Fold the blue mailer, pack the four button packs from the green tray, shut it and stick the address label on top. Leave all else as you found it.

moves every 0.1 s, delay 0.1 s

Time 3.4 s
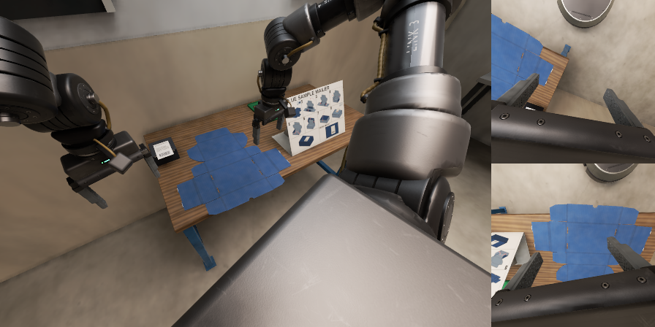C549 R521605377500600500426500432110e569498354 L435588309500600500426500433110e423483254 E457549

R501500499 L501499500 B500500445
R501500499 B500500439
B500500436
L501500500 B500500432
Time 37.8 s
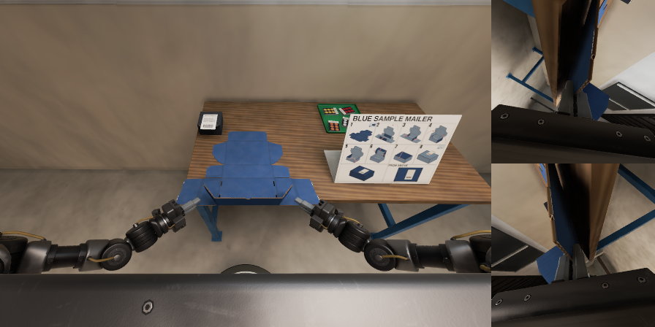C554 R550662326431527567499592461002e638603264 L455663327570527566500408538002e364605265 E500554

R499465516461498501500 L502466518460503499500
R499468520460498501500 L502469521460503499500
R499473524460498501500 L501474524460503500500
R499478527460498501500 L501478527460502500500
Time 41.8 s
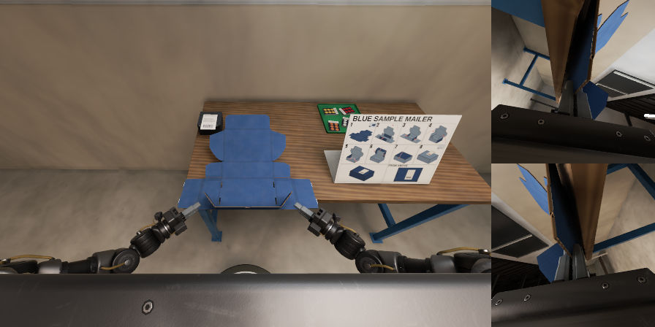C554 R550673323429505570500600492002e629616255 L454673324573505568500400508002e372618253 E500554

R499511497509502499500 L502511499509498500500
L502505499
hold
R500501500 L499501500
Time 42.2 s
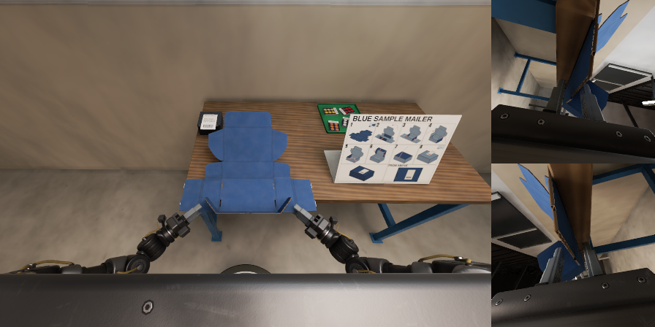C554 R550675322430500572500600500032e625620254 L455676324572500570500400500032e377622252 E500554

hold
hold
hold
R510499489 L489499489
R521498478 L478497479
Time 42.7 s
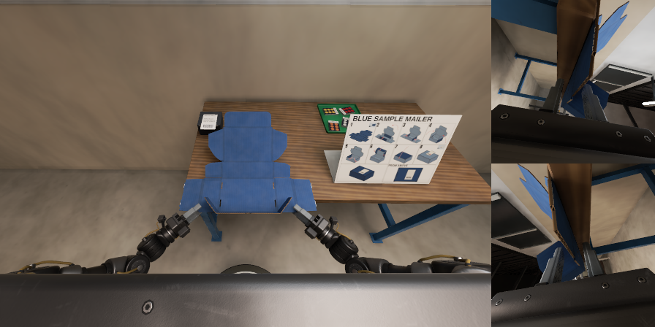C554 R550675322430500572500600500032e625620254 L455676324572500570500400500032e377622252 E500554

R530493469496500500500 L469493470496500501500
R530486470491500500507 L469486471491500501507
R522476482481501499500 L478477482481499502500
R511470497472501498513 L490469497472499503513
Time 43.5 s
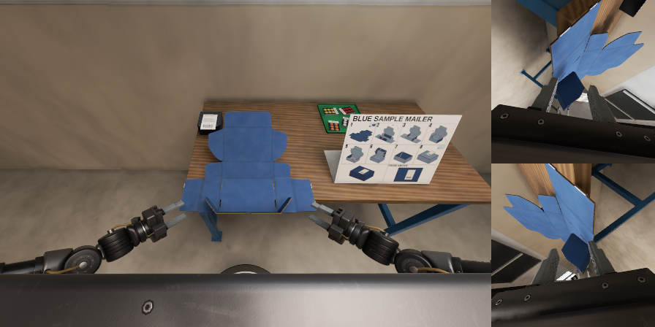C554 R562660315433539563503586450050e648591252 L442660317569539561505414550051e353595250 E500554

R501483540465501497500 L500484540465498504500
R501485543465502496505e495475548 L500485543465498504505e508479555
R500488543465502496500e486481557 L501487543465498504500e517484563
R498491543465502496504 L503491543465498505504e527488570
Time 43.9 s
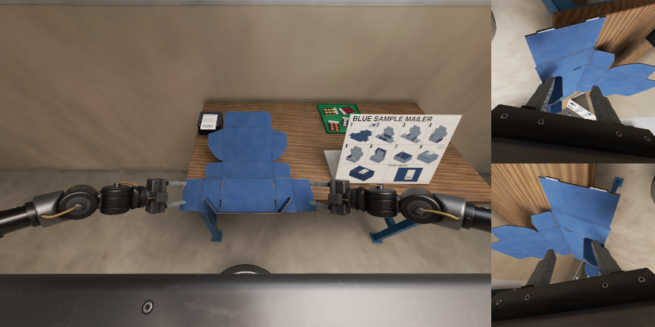C554 R562653332437568537504550413061e649577271 L443653334564568534507450587061e353582272 E500554

R495496542464502497500 L507496542465498505500
R492500543464502497500 L510500542464499504503
R489504541466501497500 L513504540465499503500
R487506538468501497505e435492571 L514506537467499503500e569485572
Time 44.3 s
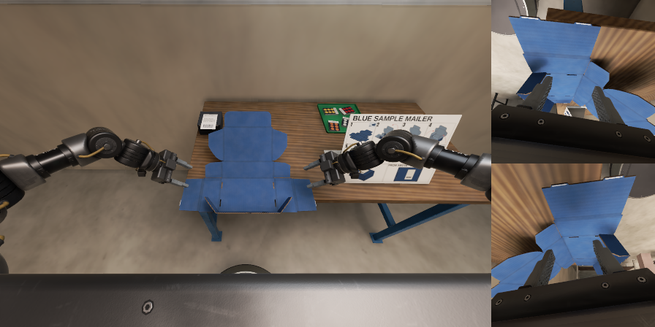C554 R561652346440579507502511401065e639575290 L445652348560580505506489599068e365580293 E500554

R487505532472501497500e433488563 L514505531473498503500e569480564
R489503525479501498500e438486551 L511503525479498503500e565479551
R492503519483501498500e441488540 L508504519483499503500e566485540
R494504517485501498500e436491535 L507504516485499502503e575490535
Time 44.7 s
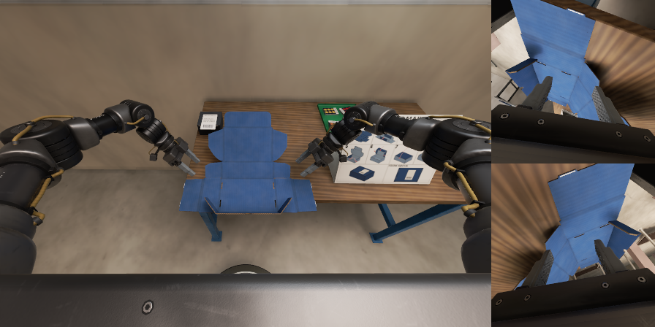C554 R556655358442578478501474403070e610570317 L450655359557578476504527596068e396573320 E500554

R494505517485501498500e427498531 L507505516486499502500e585496529
R495503517487501498500e425505523 L506503518488498502500
R495503517489502499500e434516513 L505501520490499502500
R496499513492501499500e452519504 L503499512492500501500
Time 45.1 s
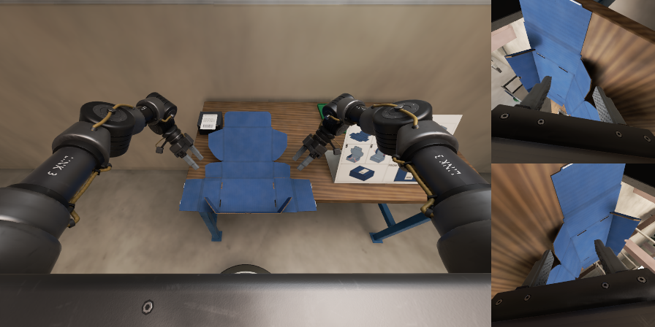C554 R554656363443575466499458409070e589570326 L452656365556575465501542591071e420572328 E500554

R497499504e475514500
R499499500e492505500 L500501499498500500500
R500501499500500500500e500501500 L500501499
R501501500
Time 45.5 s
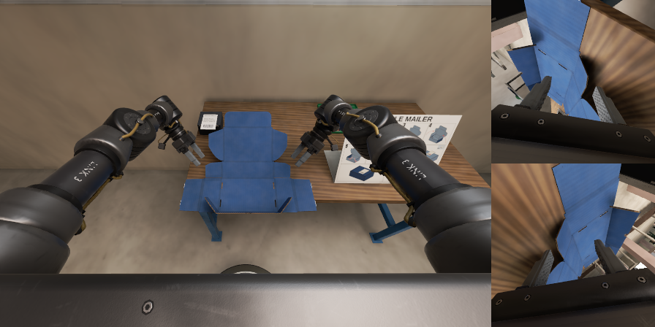C554 R553655366443573463498453412070e576575328 L453655368555573460501547588071e430577328 E500554

hold
R500501500 L501501500
R493507499 L506508498
R487515498500499500500 L512516496e504509497
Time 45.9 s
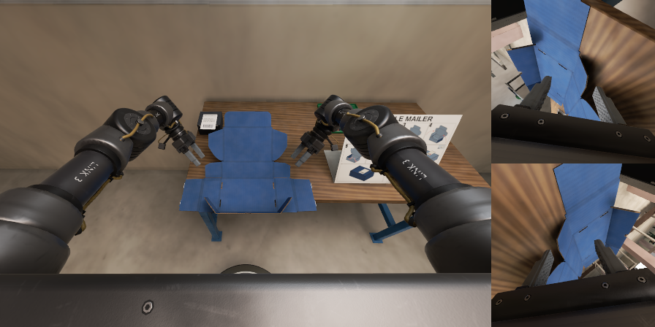C554 R553656366443573462498453412070e576575327 L453656368555573460501547588071e429576328 E500554

R483521496 L515521493
R484521494 L515520492
R486519492 L513518491
R488516491 L513516491
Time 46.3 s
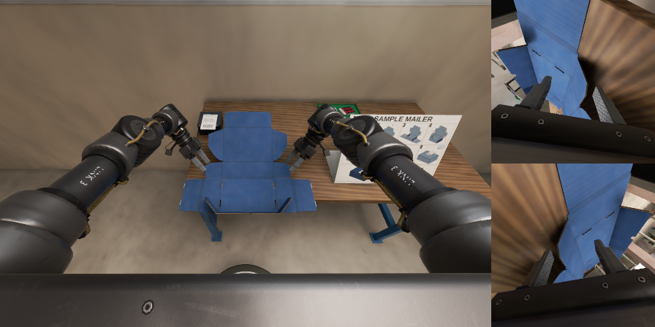C554 R547663364443573462499453412070e572581326 L458664365555573460501547588071e431581327 E500554

R492510494 L508510494
L504505497
hold
R500500500500500500460 L500500500500500500460
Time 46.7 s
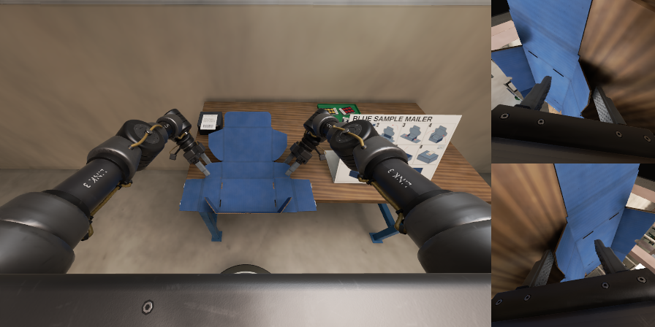C554 R545667363443573462499453412070e570583325 L461667363555573460501547588071e433583326 E500554

R500500500500500500460 L500499500500500500460
R500500500500500500460 L500499500500500500460
R500499500500500500460 L500500500500500500460
R500499499500500500460 L499500500500500500460
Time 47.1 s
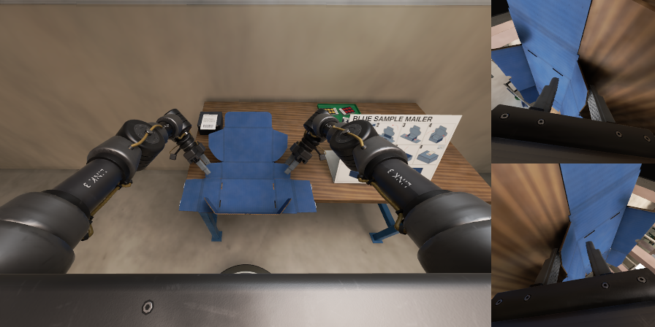C554 R544667363443573462499453412030e570583325 L461667363555573460501547588034e433583326 E500554

R500499500500500500470 L500500500500500500466
hold
R501501500
hold
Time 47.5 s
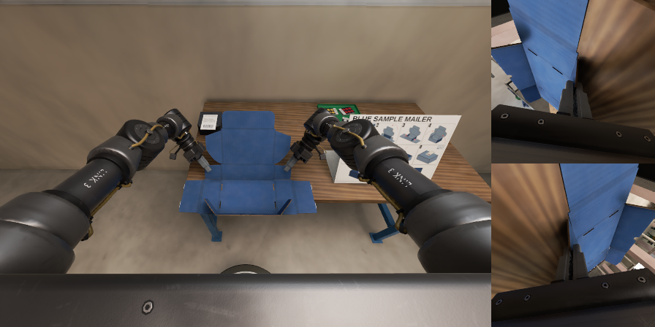C554 R545666363443572461500453412002e571583327 L461666364555573459502548588002e433583327 E500554

hold
hold
hold
hold
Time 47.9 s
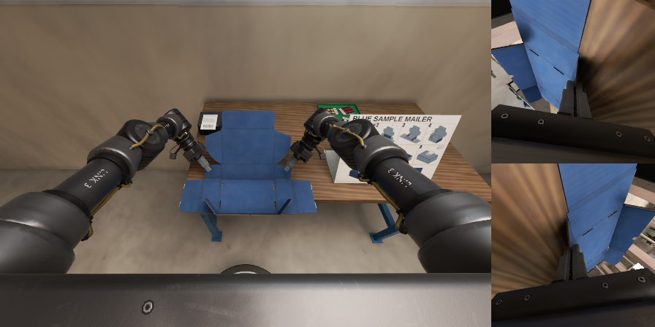C554 R545666363443572461500452412002e571583326 L461666363555572459502548588002e433583326 E500554

hold
hold
Re505498501
Re510495501
R501507501502502498500e517491502 L500505502502497501500
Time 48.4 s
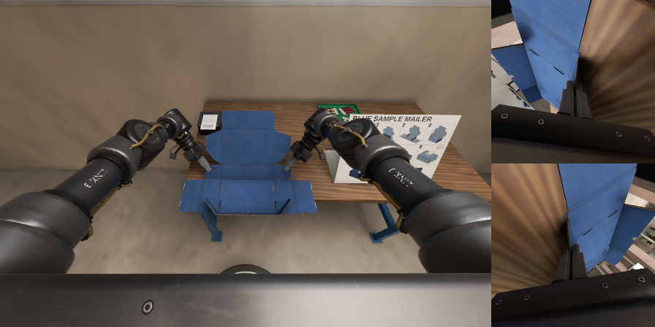C554 R545665363443572461500452412002e571582326 L461666363555572459502548588001e433583327 E500554

R501506499504506497500e531485502 L500505500504493503500
R500505496506508496500e547483499 L500505497506491504500e470489502
R500505494507510495500e557487493 L501504495506490504500e450493497
R499505493507511495500 L502505493507489505500
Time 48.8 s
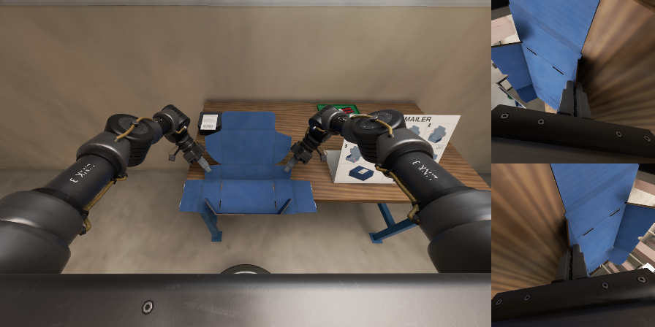C554 R544665362444577470491458410002e586575327 L461665363555577468493543590002e424579328 E500554

R499505492508513495500 L502504493508487505500
R498505491509515495500e559514472 L502504493510486505500
R498506491510516495500e552520468 L502505492510484505500
R497507488512520494500e549523464 L504506490513479505500
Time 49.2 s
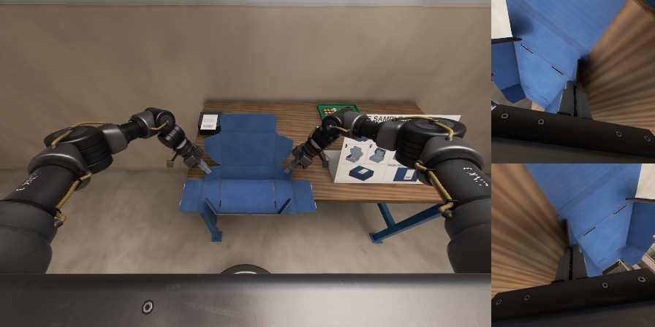C554 R544663359446583489473470409002e608577318 L461664359553584487475530592002e398583319 E500554

R495508486514526493500e545522462 L505506488515473506500
R493508485512532493500e534520467 L507506487513468506500
R491508487508534494500 L509507488508466505500
R489509490504534494500 L511507490504466504500
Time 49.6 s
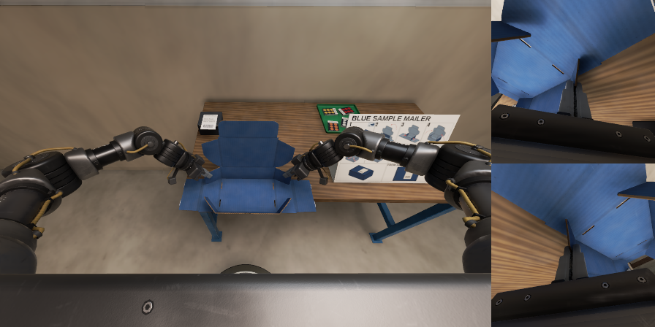C554 R542662353455586523438489422002e622583306 L463663354544587522440511579002e382591306 E500554

R488509491503534495500 L512508491503466504500
R487510491502534496500 L513508492503466504500
R486511492502534496500 L514509493503466503500
R487511494501531497500 L513509495502469503500
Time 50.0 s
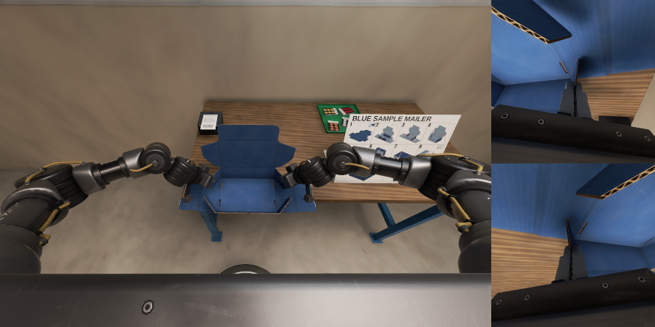C554 R538662349476586545409497458002e616590306 L468663349525586544410503544001e388598305 E500554

R488511497501527498500 L512509497501473502500
R491510499500519499500e465512513 L508508500500481501500
R494510501499512499500 L506508501499488501500
R498509503496502500500 L501507503496498500500
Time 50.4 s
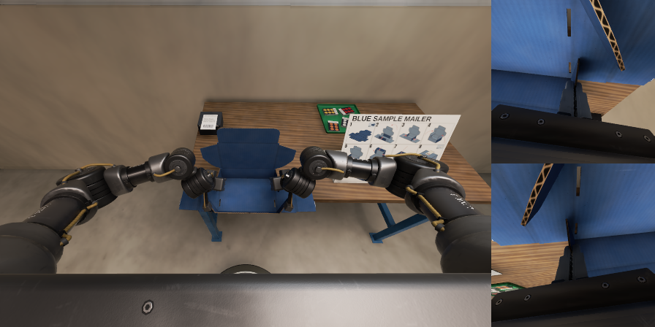C554 R534663347492585553401500485002e603595312 L471663348510585552401501517001e401604308 E500554

R501507505493493500500 L498505505492506500500
R505506508488485501500 L494504508488514499500
R508505510485480503500 L492503511485519498500
R509505513483477505500 L490503513483523496500
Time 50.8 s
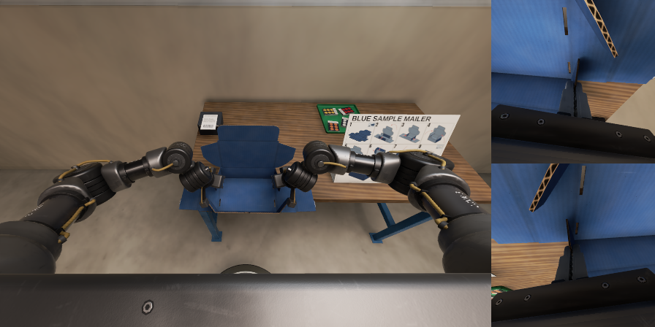C554 R536662349483590541405496470002e609591312 L469663350518590540405504532002e396599310 E500554

R509505514483476506500 L490503514482524494500
R509506515483477507500 L491504515483523493500e493481508
R508507515484478508500 L492505515484522492500
R506507512487484508500 L494506512487516492500
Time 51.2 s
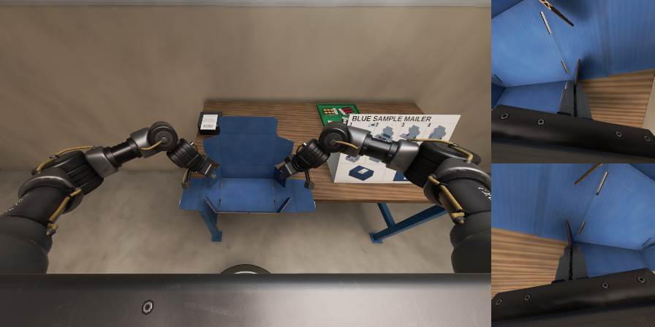C554 R540661353467594513420480443002e612584313 L466661354532594511421520558002e394591313 E500554

R504508509490488507538 L496507509490511492538
R502508506 L498507505495505494500
R500506503498499503500 L500507502
L501503501500500499500
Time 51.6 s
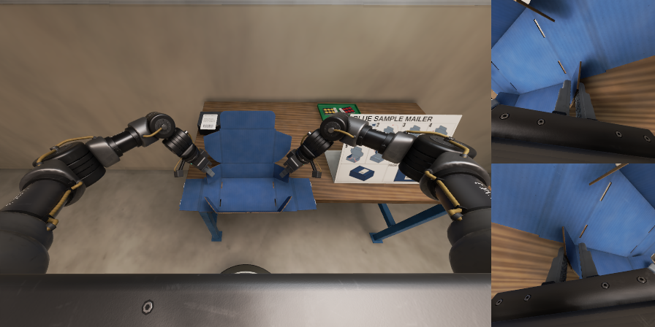C554 R541663354461592500429470437027e610582313 L464663355539592499430531565017e395589313 E500554

hold
hold
R500501500500500500500
hold
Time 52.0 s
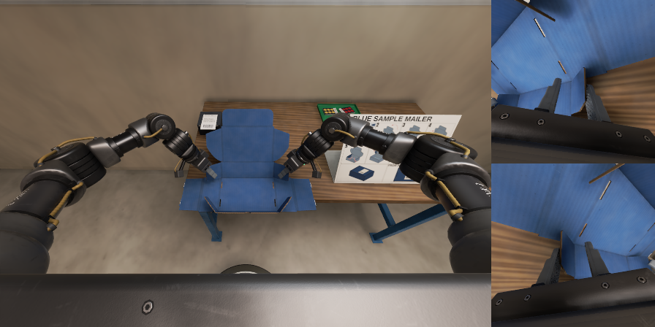C554 R541663355460592500429469437040e610583313 L465663355540592499430531565040e395589314 E500554

hold
hold
hold
hold
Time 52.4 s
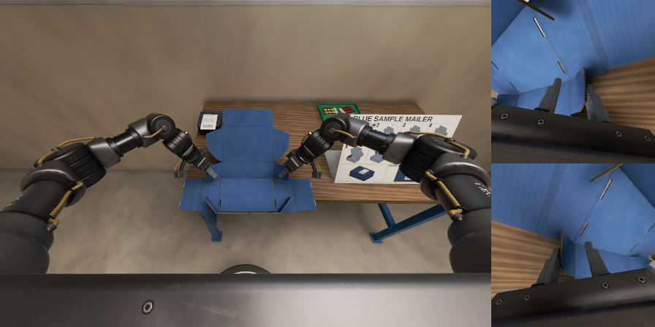C554 R541663354460592500429469437040e610583313 L465663355540592499430531564040e396589314 E500554

hold
R500501500 L500502500
hold
L500501499
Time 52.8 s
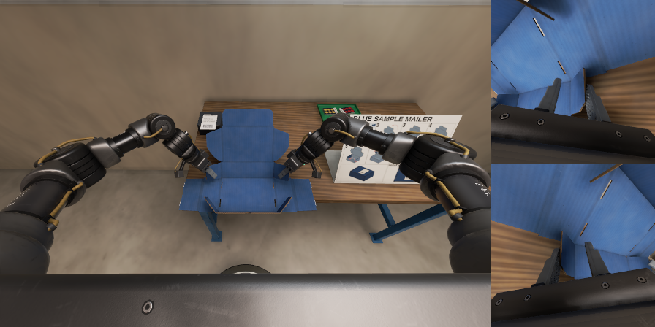C554 R541663354460592500429469437040e610583313 L465663355540592499430531564040e396589313 E500554

hold
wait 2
R506487500 L494486500
R512473499500501501500e516483497 L487473499500499499500e483483500
R520464494502507506500 L480464494501493494500e463484486
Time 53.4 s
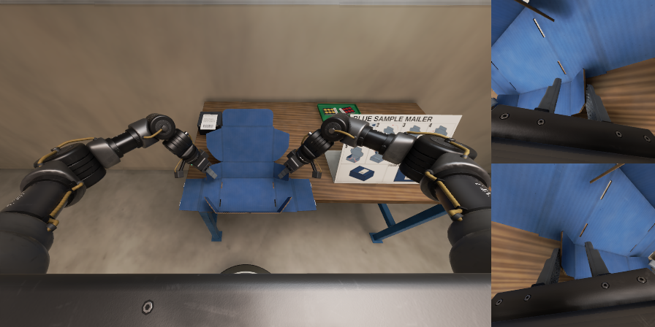C554 R541662354460592500429469437040e611582313 L464662355540592499430531564040e395589313 E500554

R523468485503513512500 L477468486502486488500
R524479478504520517500 L476479479504479483500
R522489474505524521500 L477489474505475479500
R522496473506527523500 L478497472506474477500
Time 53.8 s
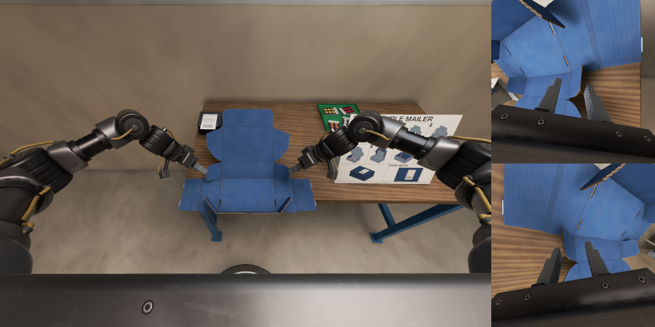C554 R550649349447584513423460450040e633581294 L455650350553584512424541551040e371588296 E500554

R522497474506527524500 L478497474506473476500
R522497475506527524500 L478497475506473476500
R522498475506527524500 L477498475506472476500
R520501475506527524500 L480501476506473476500
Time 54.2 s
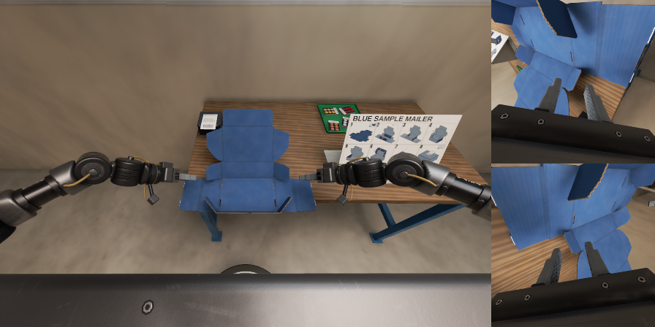C554 R558648340435566537424441471040e646584272 L447648341566566535425559530040e358592273 E500554

R517505476506528524500e509509451 L483505477506473476500
R513510478506528523500 L487510478506472477500
R510514478506528523497 L490514478506472477497
R506520478507528523500 L493519478506472477500e523541451
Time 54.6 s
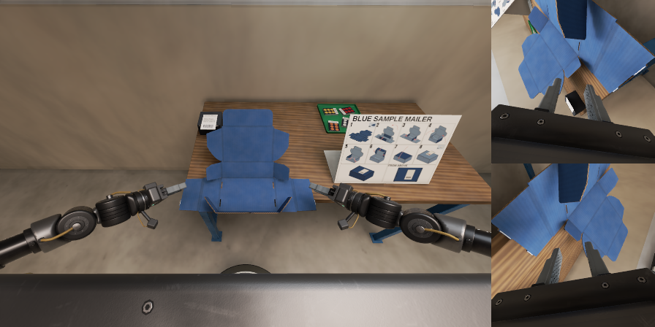C554 R564649331437542565439421491040e650587253 L441650332565542563440579511040e353595249 E500554

R504523478507528523496 L495522478507472477497e534548452
R502525477507528523500 L497524478506471477500
R502525477506528523500 L497525477506471477500
R502525476506528523500 L497525476506472478500
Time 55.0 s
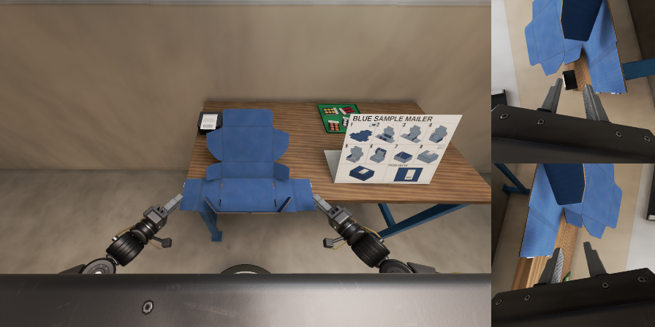C554 R566658321459516590468405502036e636612234 L439658323544516589469595498036e370616226 E500554

R503524477505527521500 L497525476506474479500
R502521480505522518500 L498521480504478482497
R501516485504517513497 L498516485503483487500
R500510492502510507497 L499510492501490493500
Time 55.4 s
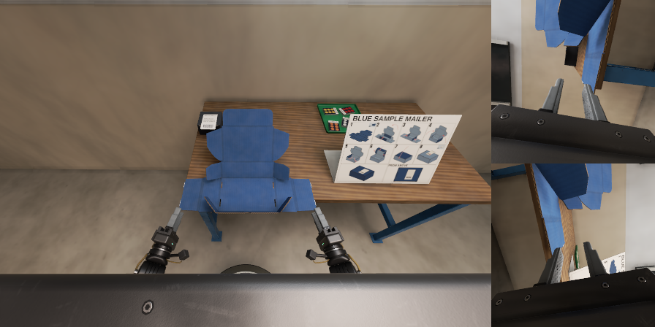C554 R567666314487501599496400501036e616627222 L438666315516501599496600499033e391628212 E500554

R500504497500504503497
hold
L500500500500500500500
hold
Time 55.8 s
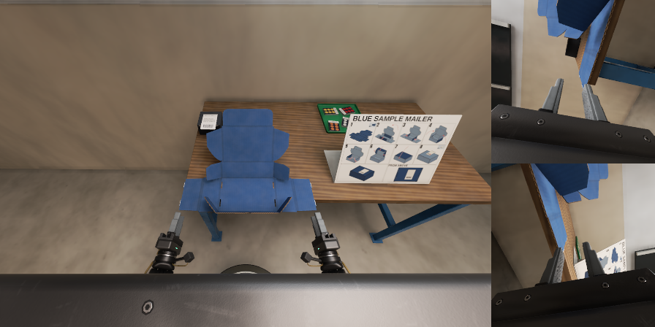C554 R567668312493500600500400500033e613628220 L437668313510500600500600500033e394630210 E500554

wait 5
L500499501
hold
hold
hold
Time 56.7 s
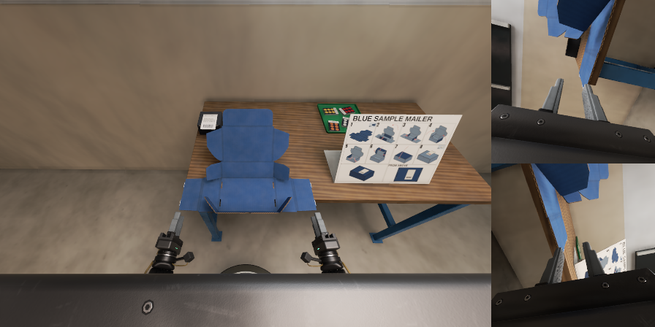C554 R567668312493500600500400500033e613628220 L437668313510500600500600500033e394630210 E500554

R499510504 L500510505
R498519510500500500495 L500519510500500500495
R497522517e484511514 L501522518
R498516522500501500493e487510517 L502517522500500500493
